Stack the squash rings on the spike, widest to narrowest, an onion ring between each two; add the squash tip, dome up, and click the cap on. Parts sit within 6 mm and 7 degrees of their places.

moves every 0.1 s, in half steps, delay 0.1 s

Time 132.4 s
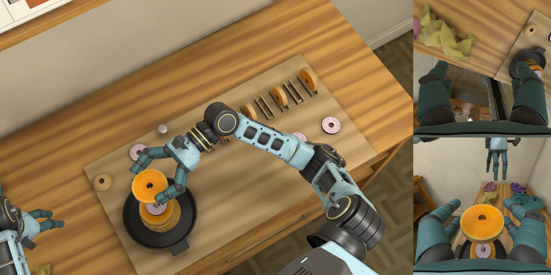C567 R468777339426520435434500575072t519456631i519544631m481546631r481454631e574804359 L406778305500600500561500579111t519566631i519434631m481434631r481566631e442736239

R501564498m500476498r500524498
R501578498r500525498
R501596498
R501608498
R501612498m500475498r500526498
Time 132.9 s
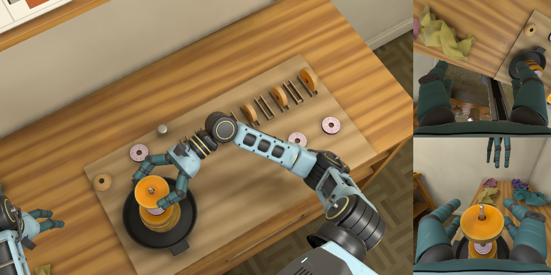C567 R468790339426520435434500575072t519456631i519544631m481546631r481454631e577808355 L406778305500600500561500579111t519566631i519434631m481434631r481566631e442736239

R503606497
R503592497m500475497
R503574497m500474497
R504554498r500527497
R501534498
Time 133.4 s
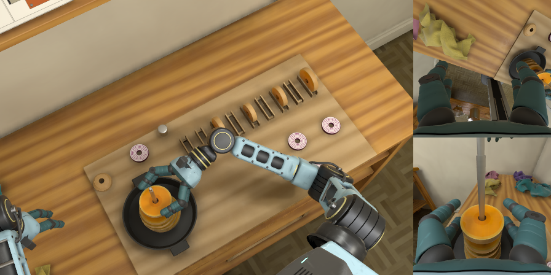C567 R468810339426520435434500575072t519456631i519544631m481546631r481454631e580813348 L406778305500600500561500579111t519566631i519434631m481434631r481566631e442736239

hold
Rm500473497r500528497
hold
hold
hold
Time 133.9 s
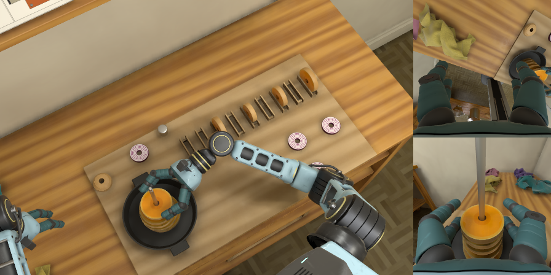C567 R468815339426520435434500575072t519456631i519544631m481546631r481455631e580814347 L406778305500600500561500579111t519566631i519434631m481434631r481566631e442736239

Rm500472497r500529497
hold
R503498500
Rm500471496
hold
Rr500530496
hold
Rm500470496
hold
Rt500494500i500507500m500476498r500525499
Rt500484500i500518499m500488503r500513504
Rt500484501i500516500m500491505r500510505
Rt500489500m500493505r500507505
Rm500495503r500504503
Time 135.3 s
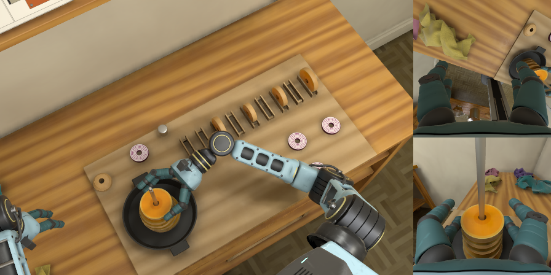C567 R468815339426520435434500575098t519443631i519556631m481547633r481454634e580813347 L406778305500600500561500579111t519566631i519434631m481434631r481566631e442736239

Rm500497501r500501501
Ri500501500m500500501r500499500
Rm500503500r500497499
R503498500m500505499r500495499
R510496503m500507498r500493498
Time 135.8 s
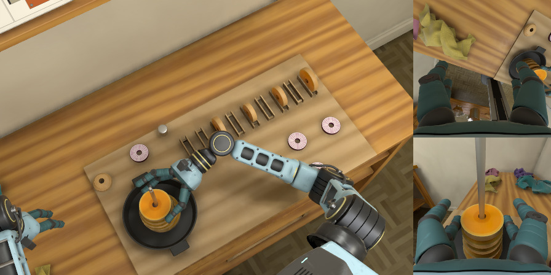C567 R468815339426520435434500575106t519439631i519561631m481549635r481451635e580813347 L406778305500600500561500579111t519566631i519434631m481434631r481566631e442736239

R518494510m500510497r500491497
R529492522m500509497r500492497
R541486532r500494497
R555480544
R564476555r500498499
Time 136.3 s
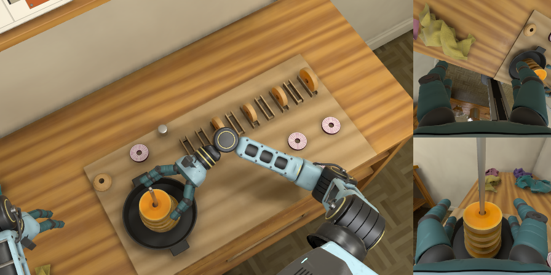C567 R472814342426521436434500575107t519439631i519561631m481560632r481441632e583813348 L406778305500600500561500579111t519566631i519434631m481434631r481566631e442736239

R555480562503502497500m500501499
R534488568505506494500
R507502572508512488500
R483514575510514485500
R462526575513518479500
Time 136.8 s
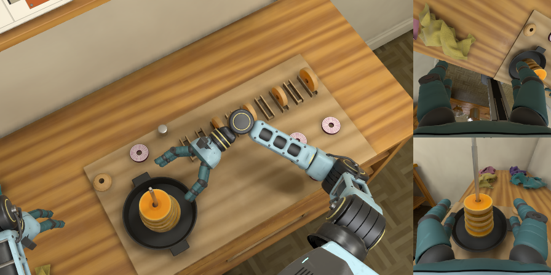C567 R480811355425524438436500577107t519439631i519561631m481561631r481439631e588809352 L406778305500600500561500579111t519566631i519434631m481434631r481566631e442736239

R445532574514520478500
R430540572515524476500
R421544572516526475500
R414546566516526475500
R413546562516526475500
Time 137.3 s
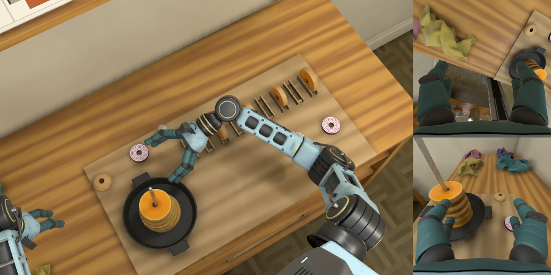C567 R469818370423539450447502585107t519439631i519561631m481561631r481439631e578805358 L406778305500600500561500579111t519566631i519434631m481434631r481566631e442736239

R415544554516524475500
R420542547515522476500
R431536541514518480500
R444528531510516485500
R465518520508510491500
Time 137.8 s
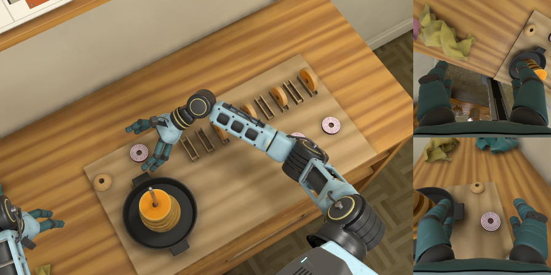C567 R453828381424556465459502591107t519439631i519561631m481561631r481439631e561800361 L406778305500600500561500579111t519566631i519434631m481434631r481566631e442736238

hold
R493502502504504498500
hold
hold
hold
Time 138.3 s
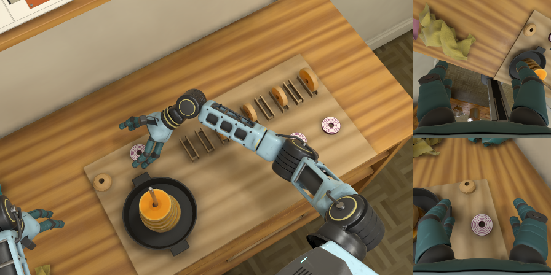C567 R448830384425560471464500593107t519439631i519561631m481561631r481439631e556798360 L406778305500600500561500579111t519566631i519434631m481434631r481566631e442736238

R501508498t500506500i500495500m500494500r500506500
R501520498t500512500i500489500m500488500r500512500
R503536497t500511500i500489500m500488500r500512500
R503546497t500511500i500489500m500488500r500511500
R503548497t500504500i500490500m500495500r500505500
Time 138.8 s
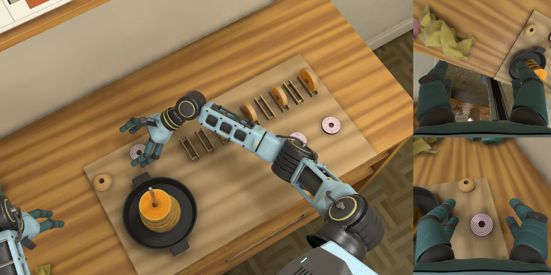C567 R448833384425560471464500593088t519449631i519553632m481552631r481448631e555799360 L406778305500600500561500579111t519566631i519434631m481434631r481566631e442736238

R503544497t500504500i500496500m500495500r500505500
R501530498t500503500i500496500m500496500r500504500
R503518500t500502500
R503508500t500507500i500489500m500488500r500511500
Rt500503500i500497500m500495500r500504500
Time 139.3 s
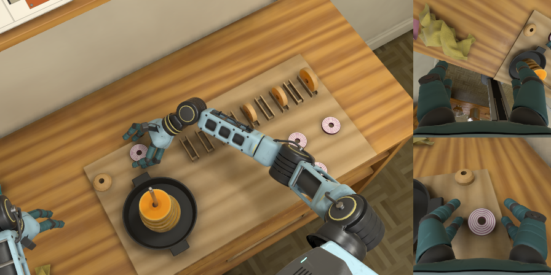C567 R448841384425560471464500593073t519456631i519545632m481544631r481456631e554800358 L406778305500600500561500579111t519566631i519434631m481434631r481566631e442736238

Rt500509499i500488499m500488499r500513499
Rt500498500i500504500m500505500r500496500
hold
Ri500507500
Rr500495500
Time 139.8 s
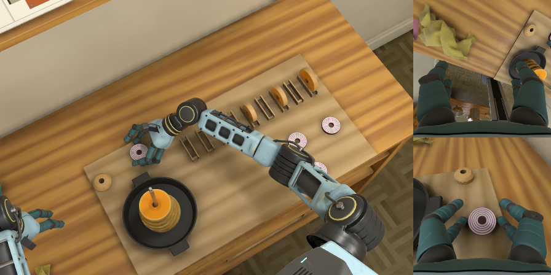C567 R448841384425560471464500593065t519459631i519540632m481539631r481461631e554800358 L406778305500600500561500579111t519566631i519434631m481434631r481566631e442736238

Rt500506500i500495500m500494500r500506500
R503500497t500511500i500489500m500488500r500511500
Rt500511500i500489500r500511500
Rt500502500i500497500m500497500r500503500
R501500498t500505498i500491498m500490498r500510498
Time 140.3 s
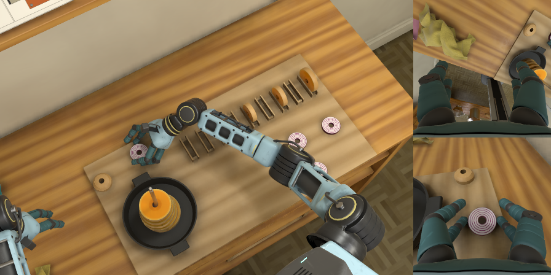C567 R448841384425560471464500593052t519467631i519535632m481534631r481465631e554800358 L406778305500600500561500579111t519566631i519434631m481434631r481566631e442736238

Rt500510497i500484496m500482496r500518496
Rt500515496i500478494m500476494r500524494
Rt500510498i500484496m500478495r500522495
Rt500493502i500509502m500498500r500503500
Rt500490503i500515504m500498500r500504500
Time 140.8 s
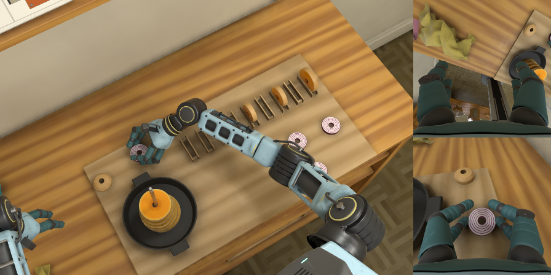C567 R448841384425560471464500593019t519480628i519515627m481531631r481467631e554800358 L406778305500600500561500579111t519566631i519434631m481434631r481566631e442736238

R501498498m500498501
R501500498r500505500
Rm500496500r500506500
Rm500495500r500507500
R501498498
R501492498m500494499r500508499
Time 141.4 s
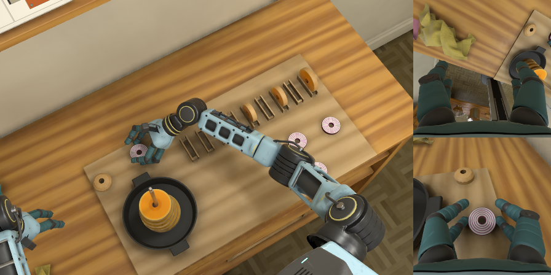C567 R448841384425560471464500593044t519470631i519530631m481533632r481467631e554800358 L406778305500600500561500579111t519566631i519434631m481434631r481566631e442736238

R501482498m500493499r500508499
R501462498r500509499
R504442495500500500500m500492499
R509416487m500491499r500510499e522486524
R515396473500498500500m500491498
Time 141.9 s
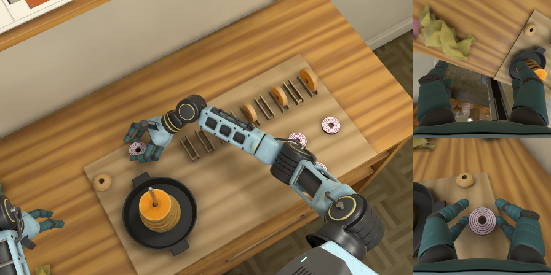C567 R448835384425560472464500593044t519470631i519530631m481533632r481467632e555799359 L406778305500600500561500579111t519566631i519434631m481434631r481566631e442736238

R521378460500494500500m500490498r500510498
R526368451500492500500r500511498
R530362444500490500500m500489498
R532362438500490500500r500511498
R534364432498490499500m500488498r500512498
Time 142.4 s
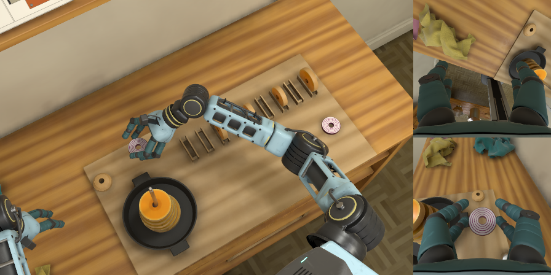C567 R452811376426560469461499592044t519470631i519530631m481533631r481468632e562796364 L406778305500600500561500579111t519566631i519434631m481434631r481566631e442736238

R535366428498488499500
R538370422498488499500m500487497
R537374416499488502500r500513497
R538382409499488502500m500486497
R539392402499488502500
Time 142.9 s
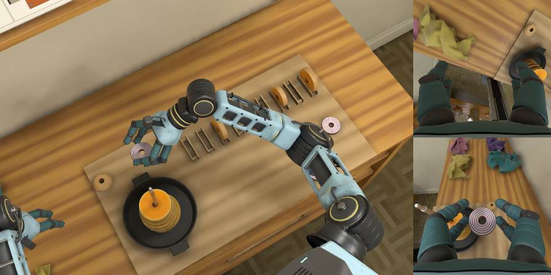C567 R459786362428560465455499589044t519470631i519530631m481532631r481468631e564791368 L406778305500600500561500579111t519566631i519434631m481434631r481566631e442736239

R537416398498488499500r500514497
R532442398498490499500m500485497
R527474407498492499500
R519500422500494500500r500515497
R514510446m500484497
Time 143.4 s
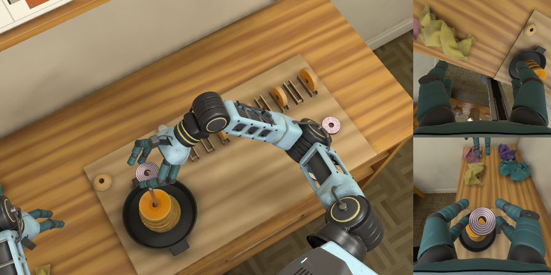C567 R465773343431560460450500587044t519470631i519530631m481532631r481468631e562789369 L406778305500600500561500579111t519566631i519434631m481434631r481566631e442736239

R508508470499496502500
Rm500483497
Rr500516496
Rm500483497
hold
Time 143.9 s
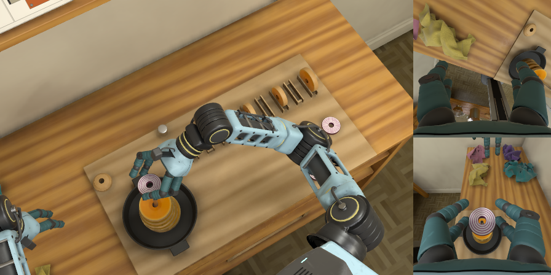C567 R466775338431560459448500586044t519470631i519530631m481532631r481468631e563790368 L406778305500600500561500579111t519566631i519434631m481434631r481566631e442736239

R501500498m500482497r500517496
R501506498
R500512497501500498500m500481496
R500520497m500481496
R501528498r500518496
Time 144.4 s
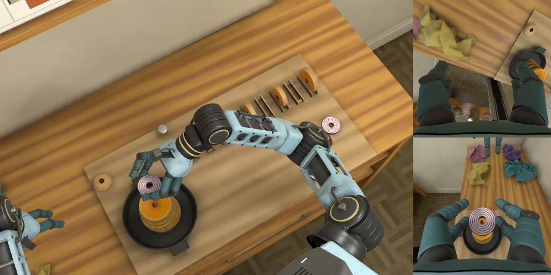C567 R466776338432560459448500586044t519470631i519530631m481532631r481468631e563791368 L406778305500600500561500579111t519566631i519434631m481434631r481566631e442736239

R503538497
R503550497m500480495
R503562497r500519496
R501572498
R501586498m500479495
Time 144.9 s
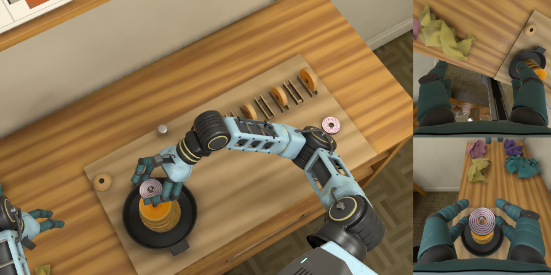C567 R466785338432560459448500586044t519470631i519530631m481532631r481468631e566794367 L406778305500600500561500579111t519566631i519434631m481434631r481566631e442736239

R503596500
R504598498r500520496
R504594498
R504582498
R501568498r500521495
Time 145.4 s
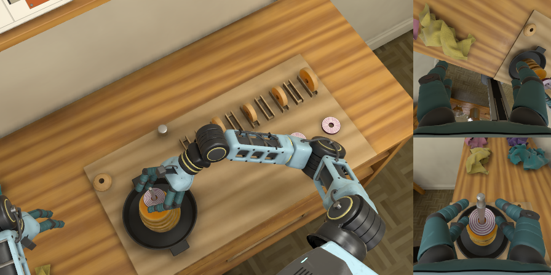C567 R466803338432560459448500586044t519470631i519530631m481531631r481468631e573800363 L406778305500600500561500579111t519566631i519434631m481434631r481566631e442736239

R501548498m500478494
R501530498
hold
Rm500478494r500522495
hold
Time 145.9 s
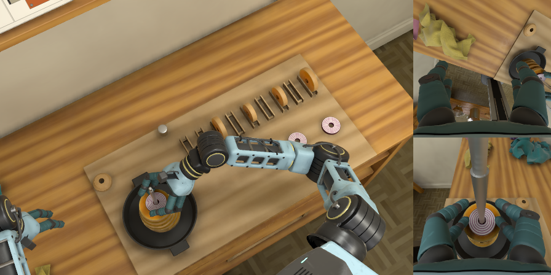C567 R466811338432560459448500586044t519470631i519530631m481531631r481468631e576803361 L406778305500600500561500579111t519566631i519434631m481434631r481566631e442736239

hold
R501500498t500493500i500506500m500483496r500517496
Rt500481500i500518500m500497499r500503499
Rt500476500i500524500m500508502r500492502
Ri500520500m500512502r500488502
Rm500515502r500485502
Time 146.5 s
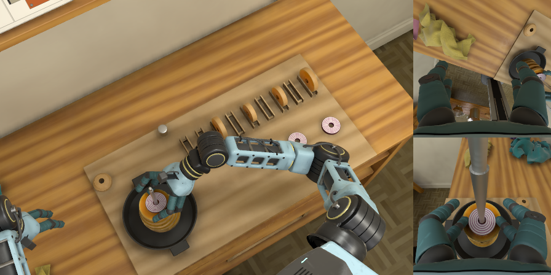C567 R466811338432561459448500586081t519450631i519547632m481535632r481465632e576803361 L406778305500600500561500579111t519566631i519434631m481434631r481566631e442736239

R506498500m500516499r500484499
R510496503m500513498r500487498
R518494507m500509498
R531490516
R545486525
